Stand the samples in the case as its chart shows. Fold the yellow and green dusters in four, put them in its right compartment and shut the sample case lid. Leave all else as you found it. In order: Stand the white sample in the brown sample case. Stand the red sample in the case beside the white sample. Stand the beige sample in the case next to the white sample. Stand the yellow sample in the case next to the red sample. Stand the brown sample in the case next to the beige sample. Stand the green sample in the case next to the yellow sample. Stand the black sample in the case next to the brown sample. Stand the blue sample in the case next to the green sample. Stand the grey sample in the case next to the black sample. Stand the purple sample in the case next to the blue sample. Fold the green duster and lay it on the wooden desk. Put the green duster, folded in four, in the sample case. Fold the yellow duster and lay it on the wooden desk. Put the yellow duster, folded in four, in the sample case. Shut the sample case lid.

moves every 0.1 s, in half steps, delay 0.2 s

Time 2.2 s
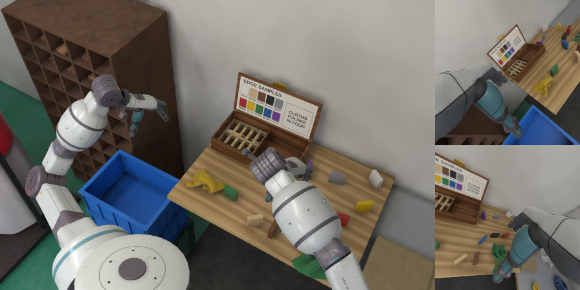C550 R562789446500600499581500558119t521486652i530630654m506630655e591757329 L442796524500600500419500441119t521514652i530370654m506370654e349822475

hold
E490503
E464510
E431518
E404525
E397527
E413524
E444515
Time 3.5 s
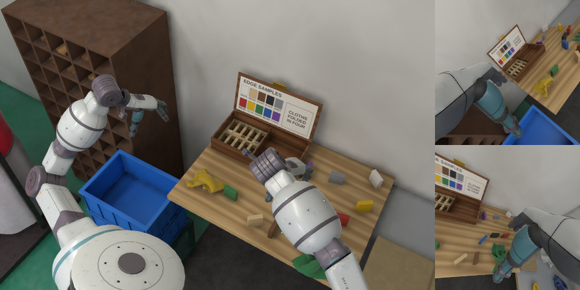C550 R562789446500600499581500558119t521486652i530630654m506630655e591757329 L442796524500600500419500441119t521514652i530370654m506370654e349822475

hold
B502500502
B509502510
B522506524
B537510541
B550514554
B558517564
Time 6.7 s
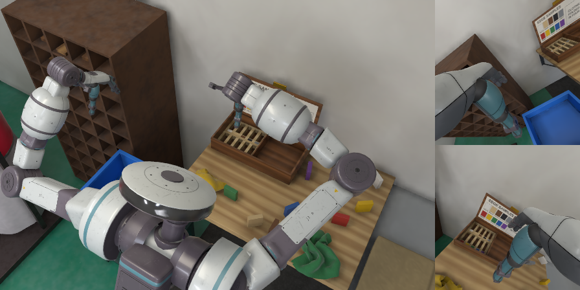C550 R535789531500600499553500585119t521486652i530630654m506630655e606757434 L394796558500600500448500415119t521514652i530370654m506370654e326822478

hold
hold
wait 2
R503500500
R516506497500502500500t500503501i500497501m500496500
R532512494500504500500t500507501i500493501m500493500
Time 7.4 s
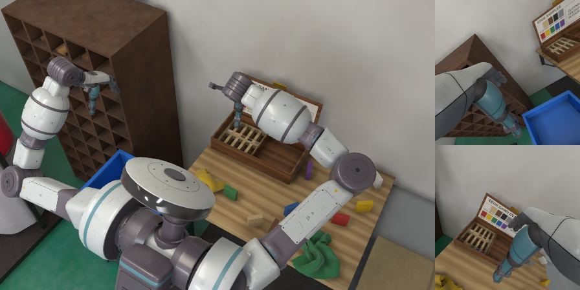C550 R535789532500600499553500585119t521486652i530630654m506630655e606757434 L394796558500600500448500415119t521514652i530370654m506370654e326822478

R553520489500508500500t500510501i500490501m500490500
R569524486500510500500t500511500i500490500m500489500
R585532483500512500500t500510500i500490500m500489500e538518449
R594536481500512500500t500510500i500490500m500489500
R601536480500514500500t500511500i500489500m500489500
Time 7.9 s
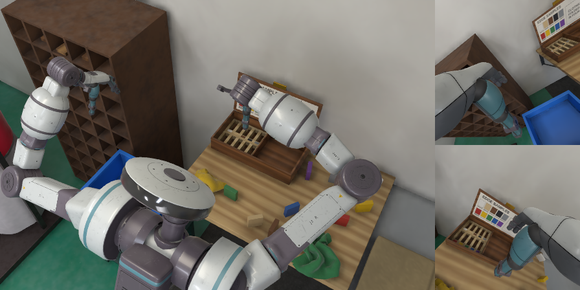C550 R546793529500600499558500582099t522498653i530617655m506618654e613761426 L394796558500600500448500415119t521514652i530370654m506370654e326822478

R601536480500514500500t500511500i500489500m500489500
R600536482500514500500t500512500i500490500m500489500e533524443
R600538482500514500500t500511500i500490500m500489500e531522443
R600538482502514499500t500510500i500489500m500489500e529522442
R600536482502514499500t500508500i500495500m500495500e526522444
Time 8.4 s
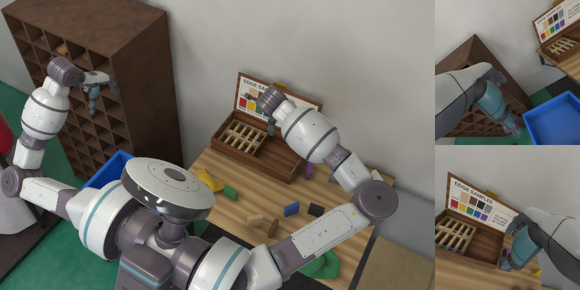C550 R571803525500600499567501574066t522515653i530601655m506601655e622768411 L394796558500600500448500415119t521514652i530370654m506370654e326822478

R601536480500514500500t500502500i500495500m500495500
R600534482500514500500t500502500m500498500
R598538480500514500500i500497500m500499500
R600538482500514497500t500510498i500492498m500496499e515518456
R601536480502514499500t500502500i500500499m500499500e514516454
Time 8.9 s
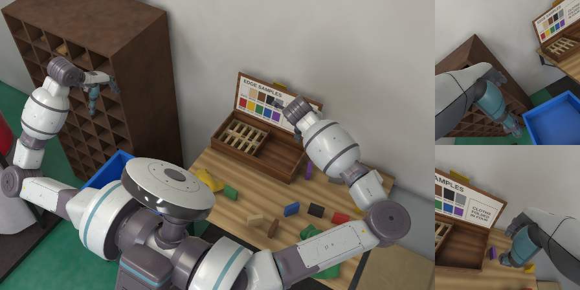C550 R596812520499600499575501566048t522523653i530592655m506592654e628775398 L394796558500600500448500415119t521514652i530370654m506370654e326822478

R600536482502514499500i500502500e512514456
R598538480500514500500
R598538480500514500500m500501500
R598538480502514499500
R601536480502514499500e507514468
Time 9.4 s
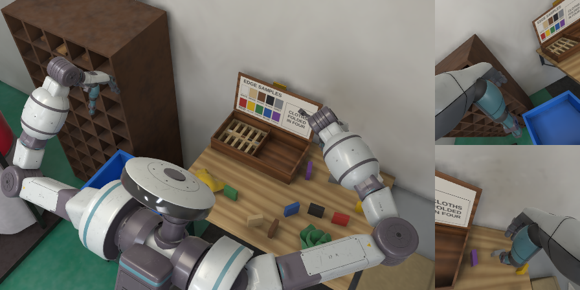C550 R621821515499600499583501556045t521525653i530591654m506590654e631779388 L394796558500600500448500415119t521514652i530370654m506370654e326822478

R600536482502514499500e505512478
R600534482502514499500e505514478
R598538480502514499500e504516483
R600540482502514499500e503514485
R596542487502514499500
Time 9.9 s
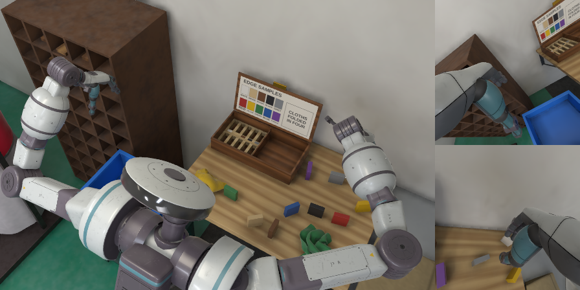C550 R646831510499600500589501545045t521525653i530591655m506591654e633783382 L394796558500600500448500415119t521514652i530370654m506370654e326822478

R589550494502514499500
R571564503499512498500
R553562513499512498500
R534554519500510497500
R521542516e495512519
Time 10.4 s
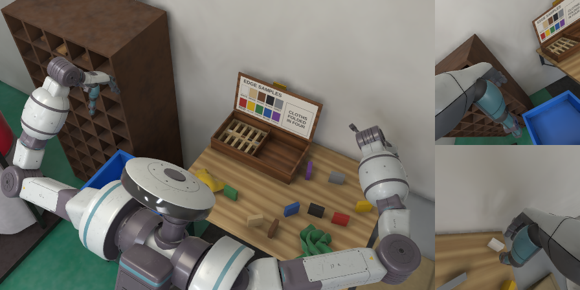C550 R668843508499600500594501535045t521525653i530591655m506591654e632788384 L394796558500600500448500415119t521514652i530370654m506370654e326822478

R509522508502502499500
hold
R497500500
hold
hold
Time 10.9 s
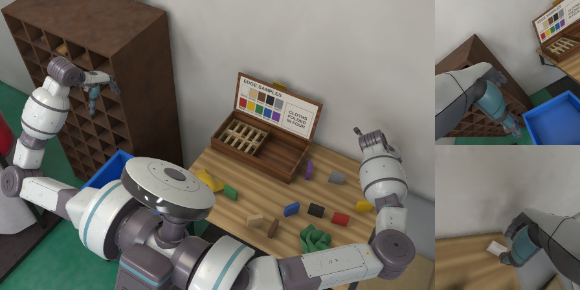C550 R672850511500600500595500531045t521525653i530591655m506591654e632790387 L394796558500600500448500415119t521514652i530370654m506370654e326822478

hold
R503506503
R504514505
R507524505
R508532506
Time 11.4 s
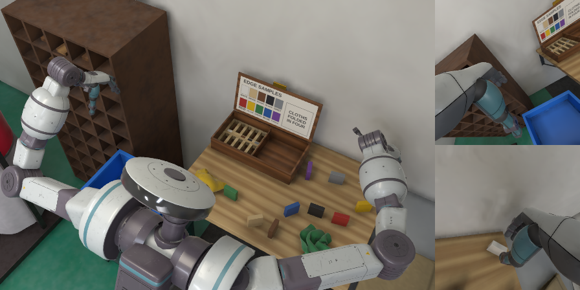C550 R672851511500600500595500531045t521525653i530591655m506591654e631791387 L394796558500600500448500415119t521514652i530370654m506370654e326822478

R508542506
R505546506
R505542503
R504538502e498510504
R503530500
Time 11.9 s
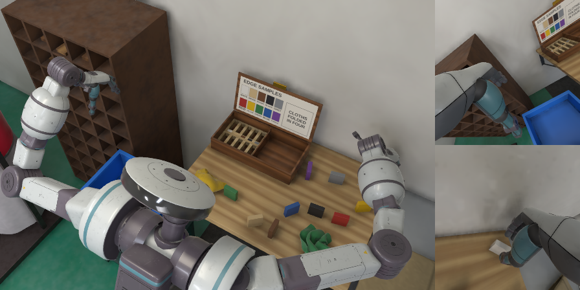C550 R674859512500600500595500531045t521525653i530591655m506591654e631794389 L394796558500600500448500415119t521514652i530370654m506370654e326822478

R500520500
R500510500
hold
hold
hold
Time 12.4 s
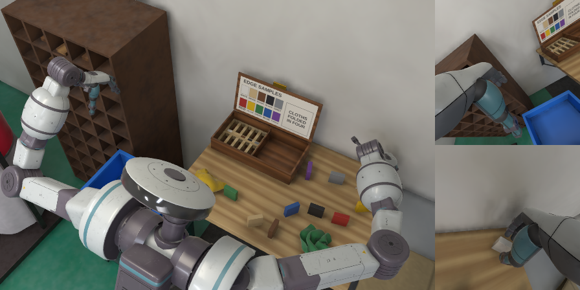C550 R675866513500600500595500531045t521525653i530591655m506591654e630796390 L394796558500600500448500415119t521514652i530370654m506370654e326822478

Rt500504500i500497500m500497500
Rt500505500i500495500m500495500
Rt500505500
Rt500504500i500495500m500495500
Rt500504500i500495500m500495500
Ri500495500m500495500
Rt500504500i500495500m500495500
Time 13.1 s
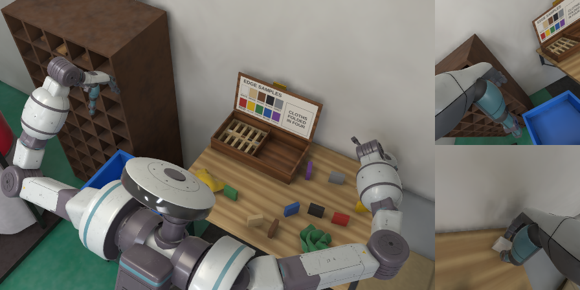C550 R675866513500600500595500531032t522531653i530584655m506584654e630796390 L394796558500600500448500415119t521514652i530370654m506370654e326822478

Rt500504500i500495500m500495500
Rt500504500i500495500m500495500
Rt500504500i500495500m500495500
Rt499504500i500495500m500495500
Rt499504500i500495500m500495500
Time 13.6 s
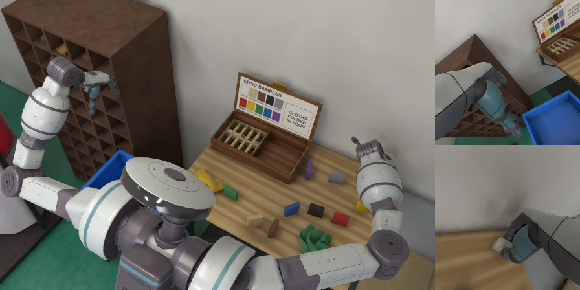C550 R675866513500600500595500531019t522537653i530577655m506577654e630796390 L394796558500600500448500415119t521514652i530370654m506370654e326822478

Rt499500500i500495500m499500500
Rt500504499i500498499m500499499
Rt501511497i500495498m500498499
Rt502517495i500492497m501495498
Rt502517495i500490497m500494498
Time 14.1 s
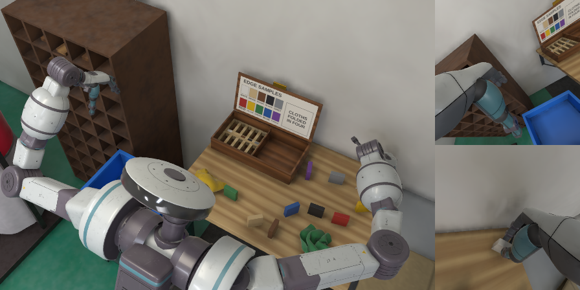C550 R675866513500600500595500531015t521538653i530573655m506575654e630796390 L394796558500600500448500415119t521514652i530370654m506370654e326822478

Ri500489496m500493497
hold
hold
R500484500
R497466500500498500500
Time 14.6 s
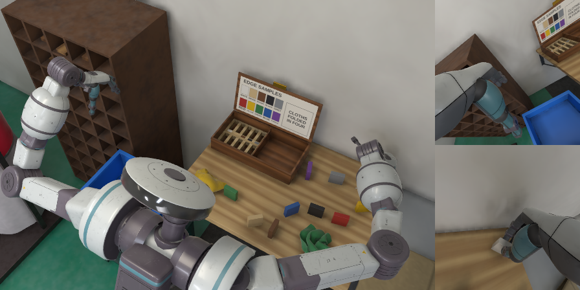C550 R675866513500600500595500531013t522540653i530573654m506574654e630796390 L394796558500600500448500415119t521514652i530370654m506370654e326822478

R492444496502494499500
R484432490502488499500e508470472
R469420482502478499500e511464457
R454418479500470500500
R442428481500464500500
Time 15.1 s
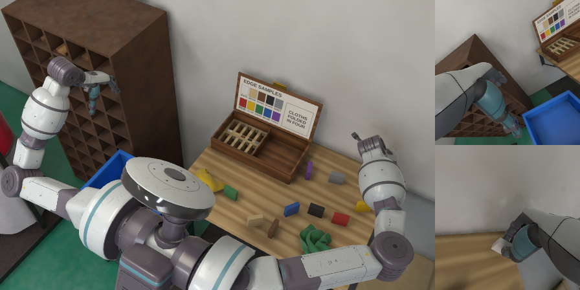C550 R671853511501600501592499539013t522540653i530573654m506574654e632791384 L394796558500600500448500415119t521514652i530370654m506370654e326822478

R433442491502462499500
R421462506503462500500
R413476518501462502500e501490483
R404488526501462502500e500492497
R402490530501462502500e500496506
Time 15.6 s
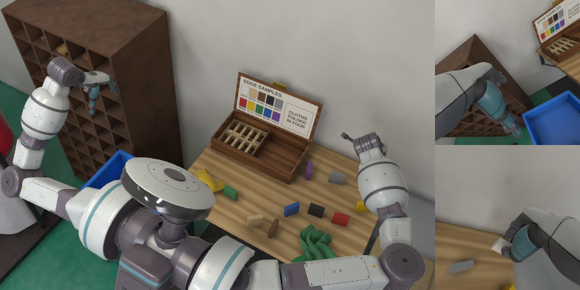C550 R654839510502600503575497566013t522540653i530573654m506574654e633787375 L394796558500600500448500415119t521514652i530370654m506370654e326822478

R401494531503462500500e499502511
R402492533503462500500e499500514
R401494531503462500500e499500517
R401494531501462502500e496502527
R401494531501462502500e496502529
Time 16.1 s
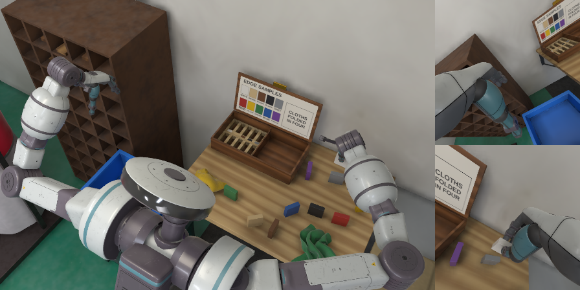C550 R632837517501600505552495585013t522540653i530573654m506574654e633787376 L394796558500600500448500415119t521514652i530370654m506370654e326822478

R403494534503462500500e496500529
R405498536503462500500
R404494539503462500500
R407496542503464500500
R410498545502462499500e488502552
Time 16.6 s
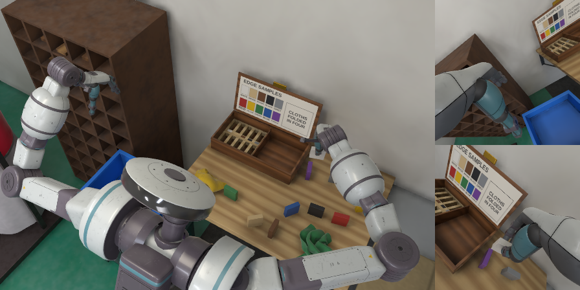C550 R605836526500600506519494598013t522540653i530573654m506574654e632787386 L394796558500600500448500415119t521514652i530370654m506370654e326822478

R413498549503462500500e485498560
R415498551503462500500e482500565
R414502554503464500500e478508571
R417500557503464500500e475510570
R421502561503462500500e471512577
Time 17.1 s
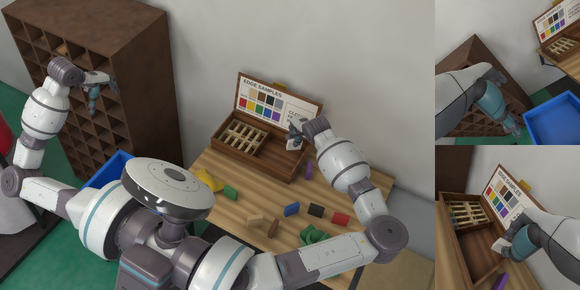C550 R582836538499600508486492599013t522540653i530573654m506574654e628788401 L394796558500600500448500415119t521514652i530370654m506370654e326822478

R423502564503462500500e466512578
R422508566502464499500
R423504567502464499500
R423506567503462500500
R426502570504462499500e443518587
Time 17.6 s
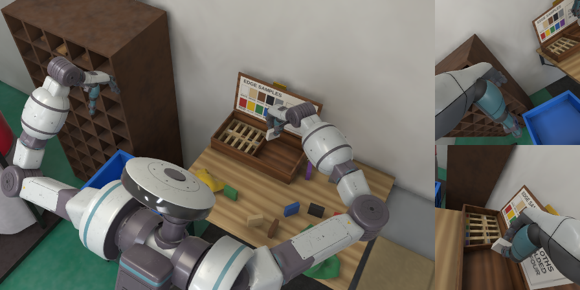C550 R562837554497600508455491589013t522540653i530573654m506574654e618791422 L394796558500600500448500415119t521514652i530370654m506370654e326822478

R424504569504464499500e437514590
R424504569503464497500e428514592
R424508569502464499500e420520591
R424508569504464499500e414514590
R433518567504466499500
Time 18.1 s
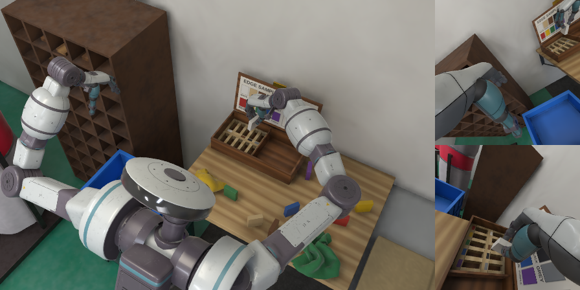C550 R545838570495599509431490571013t522540653i530573654m506574654e606795440 L394796558500600500448500415119t521514652i530370654m506370654e326822478

R442532562503470497500
R455546556502482499500
R467554548
R483550535
R491538523502500499500
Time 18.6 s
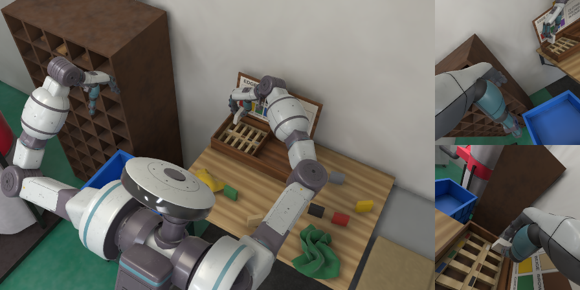C550 R529846587492599509416489552013t522540653i530573654m506574654e580801462 L394796558500600500448500415119t521514652i530370654m506370654e326822478

R498520510
R500508503
hold
hold
hold
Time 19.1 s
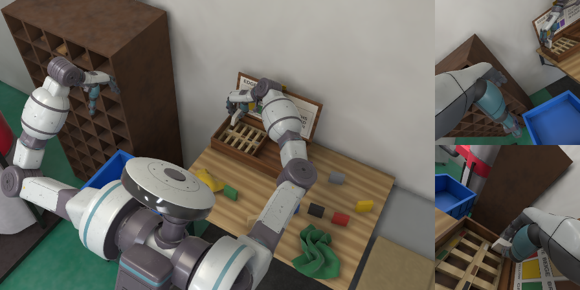C550 R528851590493599509415489552013t522540653i530573654m506574654e575804465 L394796558500600500448500415119t521514652i530370654m506370654e326822478

R498504501
R498510501
R496516501
R497520503e495502504
R497522503499500498500
R497520503
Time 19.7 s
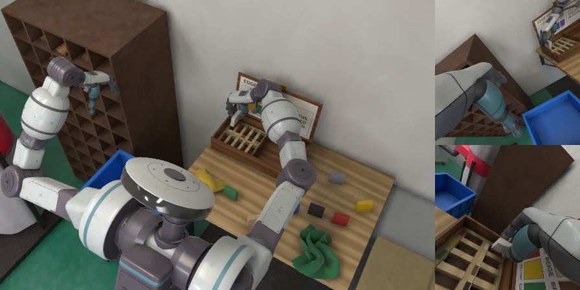C550 R528854590493599509415489552013t522540653i530573654m506574654e575805465 L394796558500600500448500415119t521514652i530370654m506370654e326822478

R496518501
R497512503
hold
R500500500
hold
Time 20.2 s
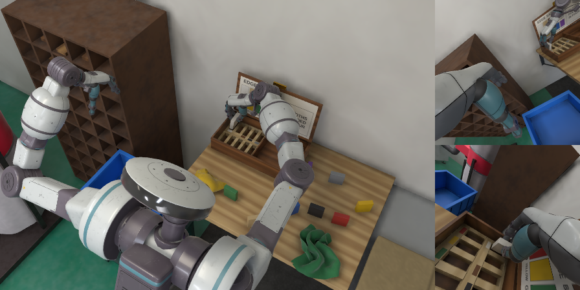C550 R527858591494599509415490552013t522540653i530573654m506574654e573806465 L394796558500600500448500415119t521514652i530370654m506370654e326822478

R500500500
R500500500498502501500
hold
R500500500500500500500
hold
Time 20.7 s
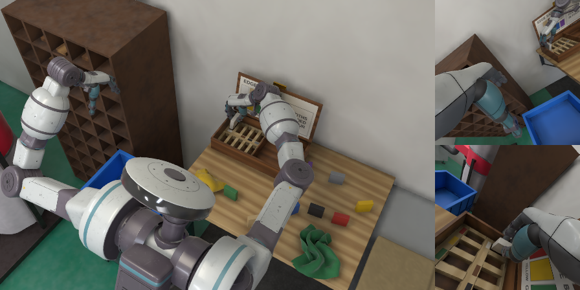C550 R527858591493599508416490553013t522540653i530573654m506574654e573806465 L394796558500600500448500415119t521514652i530370654m506370654e326822478

R498502501500502500500
R498504501
R497508500500502500500
R500510500
R500512500
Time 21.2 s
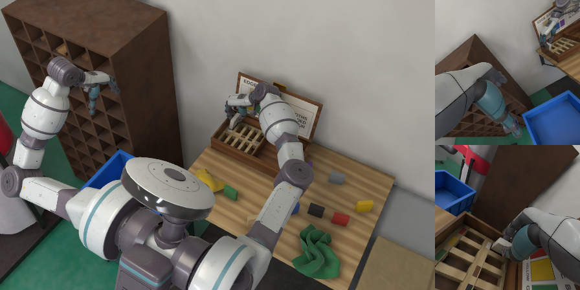C550 R527859591493599508416490554013t522540653i530573654m506574654e573806465 L394796558500600500448500415119t521514652i530370654m506370654e326822478

R500512500
R500500500
hold
hold
hold
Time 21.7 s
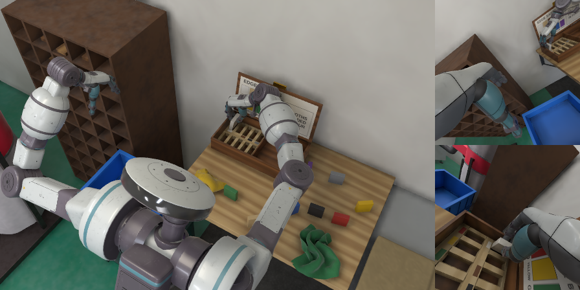C550 R527860591493599508416490554013t522540653i530573654m506574654e573807465 L394796558500600500448500415119t521514652i530370654m506370654e326822478

hold
hold
hold
R499500498
R500498497501500502500
R503498497503500503500
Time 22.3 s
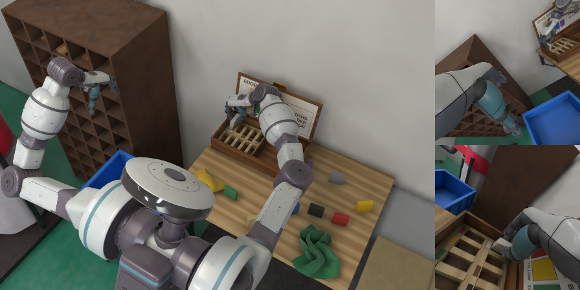C550 R527860591493599508416490554013t522540653i530573654m506574654e573807465 L394796558500600500448500415119t521514652i530370654m506370654e326822478

R504500499504500505500
R504500499502500506500
R503500497502500506500
R502502499
R502506499
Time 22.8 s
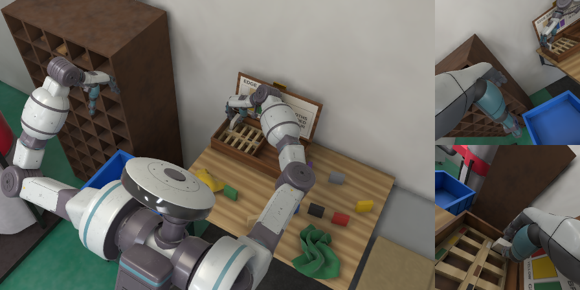C550 R527860590490599510417486554013t522540653i530573654m506574654e575809464 L394796558500600500448500415119t521514652i530370654m506370654e326822478

R500508500501500502500
R500508500
R500508500
R498506501
R497506500
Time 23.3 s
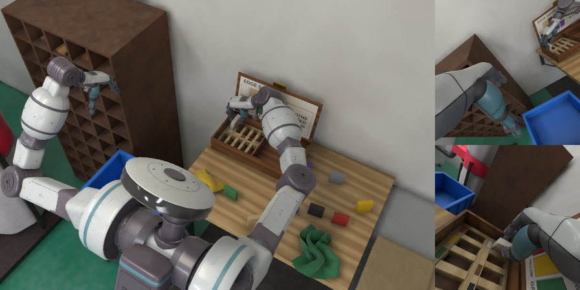C550 R528861590489599511417484554013t522540653i530573654m506574654e575810463 L394796558500600500448500415119t521514652i530370654m506370654e326822478

R497504500
R500502500
R500502500
hold
hold
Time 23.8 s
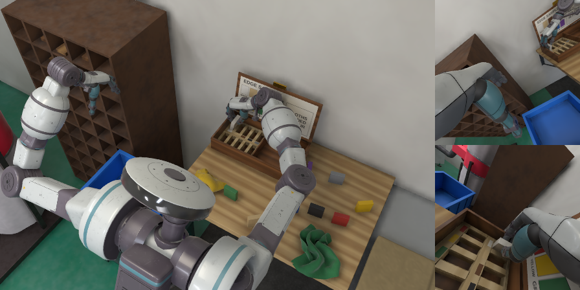C550 R528862590489599511417484554013t522540653i530573654m506574654e575811463 L394796558500600500448500415119t521514652i530370654m506370654e326822478

Rt501508498i499495498m501497499
R500502500t501500500i500499500m500499500
Rt500499500i500501500m500501500
hold
Rt500499500i500501500m500501500
R502500499i500501500m500502500
Rt500497500i500503500m500504500
Ri500503500
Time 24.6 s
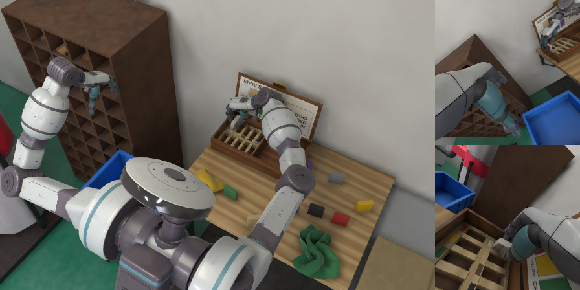C550 R527862590489599511417484553016t521538653i530575654m506575654e575811463 L394796558500600500448500415119t521514652i530370654m506370654e326822478

Rt500499500m500502500
Rt500501500
hold
Ri500499500
hold
hold
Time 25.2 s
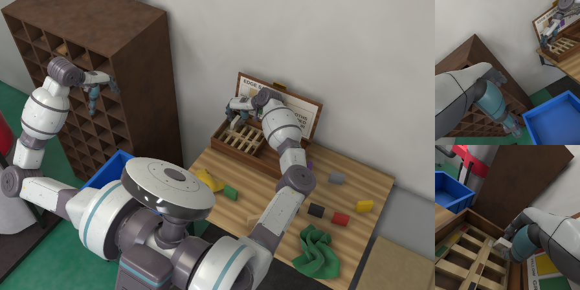C550 R528862590489599511417484554020t521537653i530577655m506578654e575811463 L394796558500600500448500415119t521514652i530370654m506370654e326822478

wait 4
R498498501
R497498503m499501500
R497496503
R496496501m500501500
R494496502
R495496504i500502500
hold
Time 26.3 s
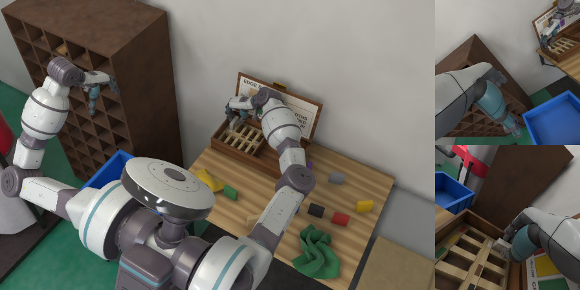C550 R527861591489599511417484554021t521537653i530577655m505579654e575811463 L394796558500600500448500415119t521514652i530370654m506370654e326822478

R498498501m500502501
hold
R498500501
R498500501
hold
Ri500502500
R498498501m500502500
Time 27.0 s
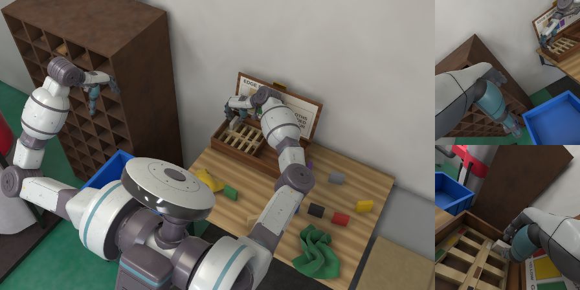C550 R526861591489599511417484554021t521537653i530578654m506579654e574810464 L394796558500600500448500415119t521514652i530370654m506370654e326822478

R500484500
R502466499
R507444489500504500500e528468490
R507436481499506498500m500499500
R507452484
hold
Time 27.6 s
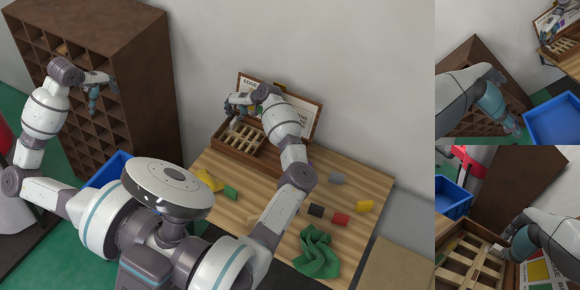C550 R527851589489599511418485555023t521537653i530580654m505580654e579805462 L394796558500600500448500415119t521514652i530370654m506370654e326822478

hold
hold
hold
R513474468498510501500t500498500i500502500m500502500
R527452436498520501500t500494500i500506500m500506500
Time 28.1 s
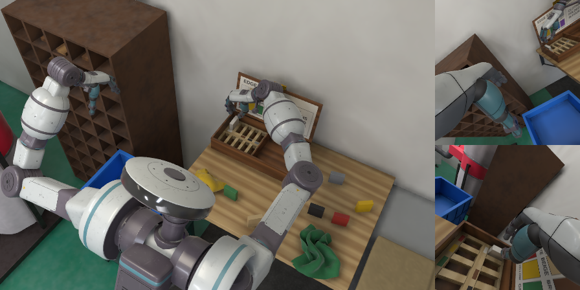C550 R527849589490599511418485556022t521537653i530580654m506580654e580804462 L394796558500600500448500415119t521514652i530370654m506370654e326822478

R550454416497526500500t500491500i500509500m500509500e610472416
R560478413497524500500t500491500i500508500m500509500e600480411
R568496417496524501500e590484411
R567500418496524501500e582488408
R570502418496524501500e573490410
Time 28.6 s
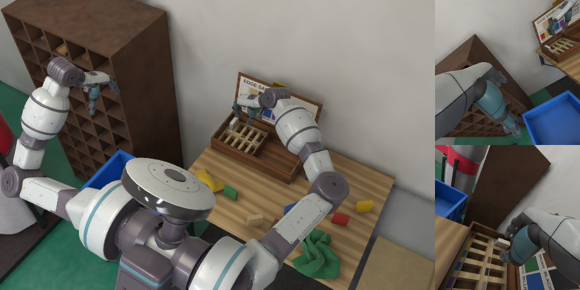C550 R539842570492599511431487571042t521527653i530589654m505590654e603799442 L394796558500600500448500415119t521514652i530370654m506370654e326822478

R568498417496524501500e568486407
R570500415496522501500e562482406
R568498417496522501500
R568500419496524501500
R568502419496524501500
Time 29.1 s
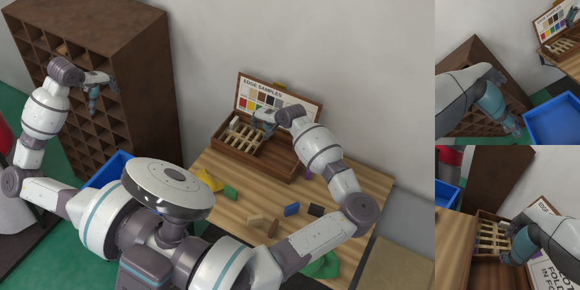C550 R557842549494599510447488584043t521526653i530590654m505591654e620795419 L394796558500600500448500415119t521514652i530370654m506370654e326822478

R568502419494524500500e539486407
R570502418494522500500e535482405
R570500418494522500500
R568500417496524501500
R567500418496524501500
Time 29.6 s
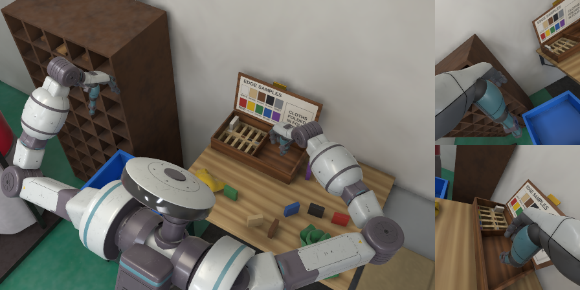C550 R574842529496600508466491594043t521526653i530590654m505591654e630793395 L394796558500600500448500415119t521514652i530370654m506370654e326822478

R568500419496524498500e518486404
R568500419496524498500
R568500419494524500500
R570500418496524501500
R570500418494524500500
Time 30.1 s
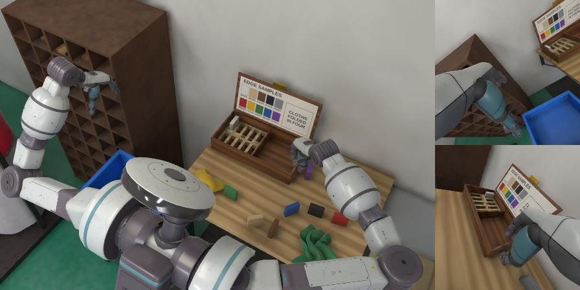C550 R589842510498600506485493599043t521526653i530590654m505591654e633791375 L394796558500600500448500415119t521514652i530370654m506370654e326822478

R570500418496524498500e498488408
R568500419496522498500e495486407
R568502419497524500500e491490411
R568508419496524501500e488494414
R567518421494524500500
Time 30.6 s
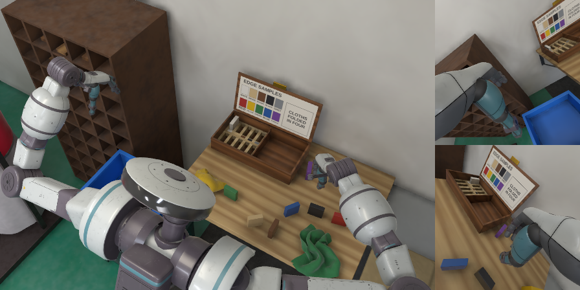C550 R609842487499600504508496600043t521526653i530590654m505591654e633789347 L394796558500600500448500415119t521514652i530370654m506370654e326822478

R565530422494524500500
R557538431496524498500
R547540445497520500500
R535538460497516500500
R527530472497512500500
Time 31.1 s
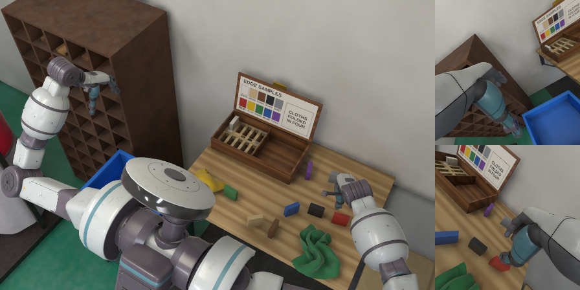C550 R624849469500600501528499596043t521526653i530590654m505591654e629789328 L394796558500600500448500415119t521514652i530370654m506370654e326822478

R511518485
hold
R500500500
hold
hold
R499508498
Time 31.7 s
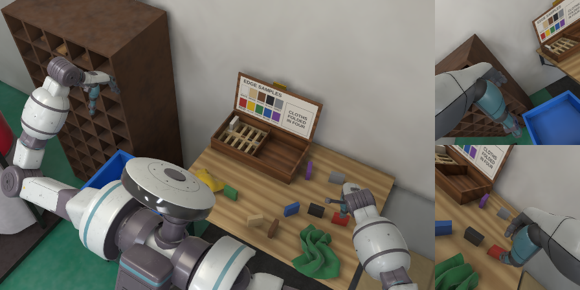C550 R627854465500600500533500594043t521526653i530590654m505591654e628790325 L394796558500600500448500415119t521514652i530370654m506370654e326822478

R500516497
R500526494
R500534494502498499500
R500540494
R500538497
